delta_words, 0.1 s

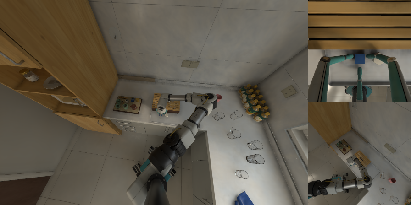R 72 1056 472, 2 99 10, 79 5 -61, 49, tips 0 -31 200, 27 16 200, -26 16 200. Base. Head -46 59. Camera 1076, 0 86 51, 100 0 0

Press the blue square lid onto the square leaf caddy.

R left 1 open 1i501500500m500500500 B500500500
